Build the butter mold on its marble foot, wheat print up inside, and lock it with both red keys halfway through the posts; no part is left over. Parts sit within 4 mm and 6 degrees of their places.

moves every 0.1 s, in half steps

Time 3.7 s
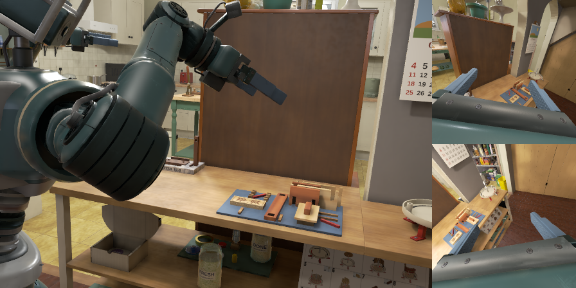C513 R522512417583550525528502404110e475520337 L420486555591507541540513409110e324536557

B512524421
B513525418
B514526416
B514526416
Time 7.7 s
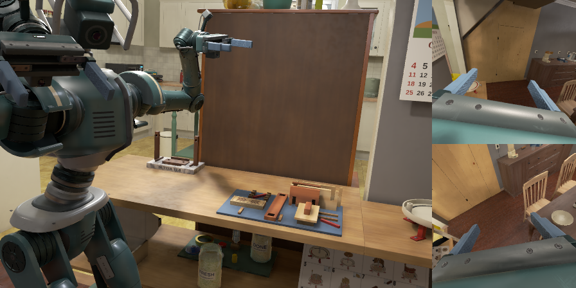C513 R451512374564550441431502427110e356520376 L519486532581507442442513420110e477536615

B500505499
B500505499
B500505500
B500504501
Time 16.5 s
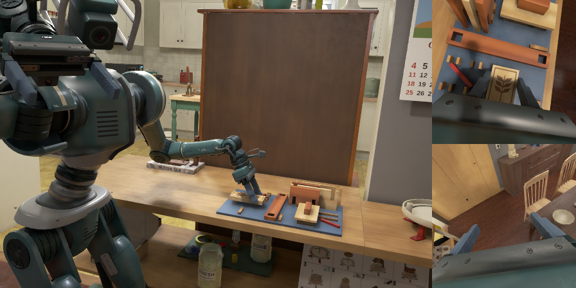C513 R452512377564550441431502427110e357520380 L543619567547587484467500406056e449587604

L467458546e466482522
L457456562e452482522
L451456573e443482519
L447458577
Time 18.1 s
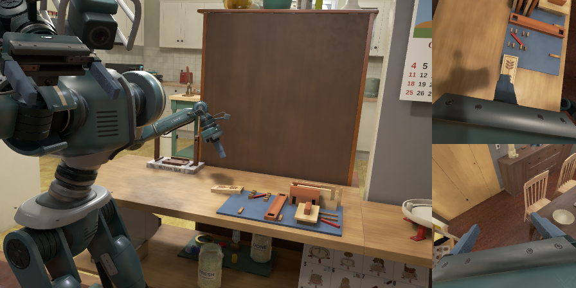C513 R452512377564550441431502427110e357520380 L511594613547587484467500406000e419577610

L507512493499500499540
L516522487499498496540
L523532483499498496540
L530542476497498494540
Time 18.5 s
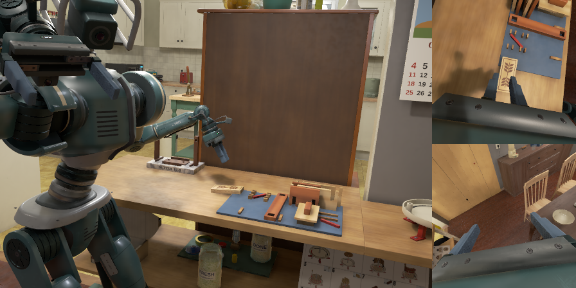C513 R452512377564550441431502427110e357520380 L515599610548586483468500405028e419579609

L536550473497498491540
L537554472497498491535
L534550472497498491500
L528542475497498494500
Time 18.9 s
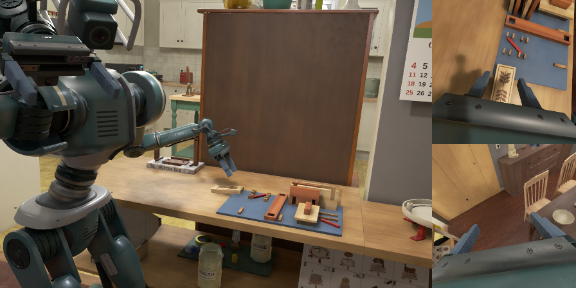C513 R452512377564550441431502427110e357520380 L522610604553583482469500405064e421584605

L524532482499498496500
L517520489499500496500
L510512493
L504508496
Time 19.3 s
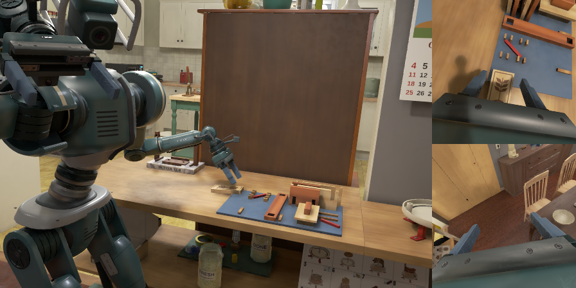C513 R452512377564550441431502427110e357520380 L526615601556581482469500405072e423587603

hold
hold
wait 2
L497504500
L496512501
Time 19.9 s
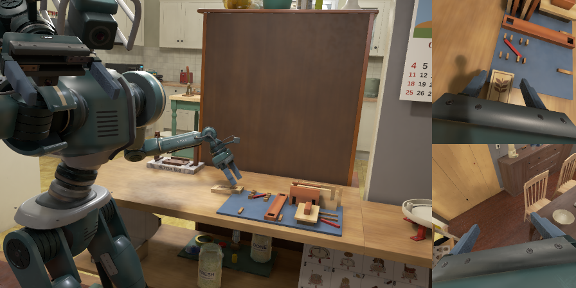C513 R452512377564550441431502427110e357520380 L526616601556581482469500405072e423587602

L496522501501498499500
L499528501
L499528501
L500524500
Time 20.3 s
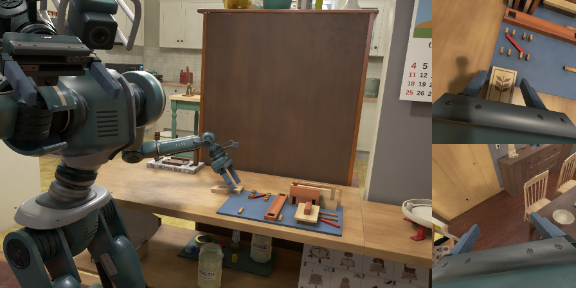C513 R452512377564550441431502427110e357520380 L525621602556581483470500405072e421588600

L500518500
L500510500
L500504500
hold
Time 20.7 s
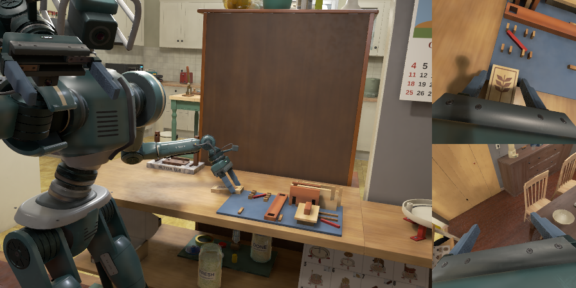C513 R452512377564550441431502427110e357520380 L525624602556581483470500405072e421589600

L500500500500500500460
L500500500499500499460
L500500500499500499460
L500500500500500500460
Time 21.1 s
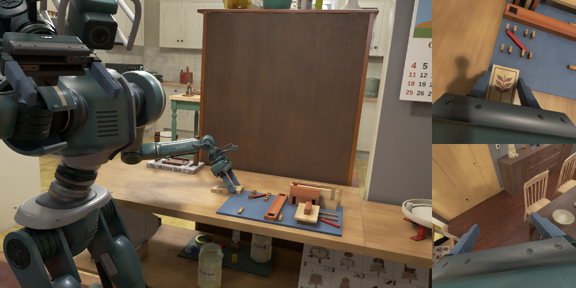C513 R452512377564550441431502427110e357520380 L525624602557580482470500405056e421589599

L500500500500500500490
L500500500500500500490
L500500500500500500490
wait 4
L500492500
L500484500
L499470501
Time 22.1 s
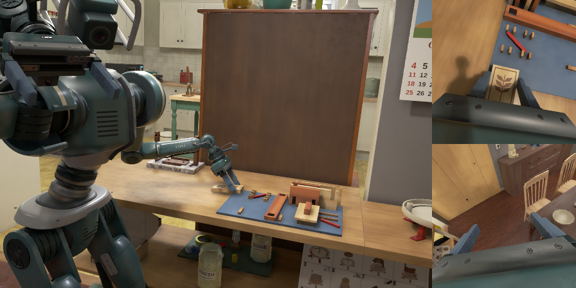C513 R452512377564550441431502427110e357520380 L525623602557580482470500405056e421588600

L499458504
L497444511e508490514
L494436520
L490428538501500501500
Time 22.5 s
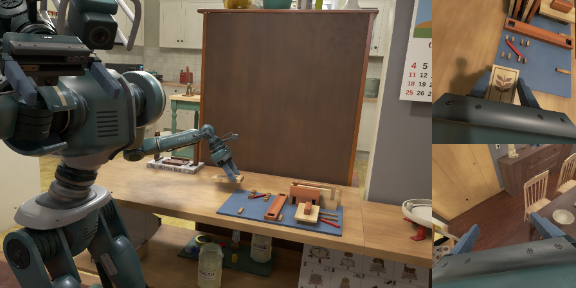C513 R452512377564550441431502427110e357520380 L525611604557580482470500405056e422586603

L484426555
L480432571500500503500
L475440580
L471444587500500503500
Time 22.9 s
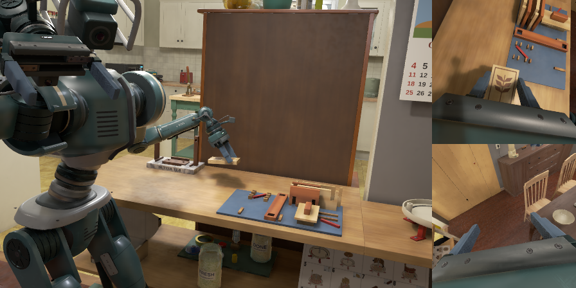C513 R452512377564550441431502427110e357520380 L521598616556581482470500405056e423579610

L468450590501502504500
L465456590
L460460590
L454462590503500503500
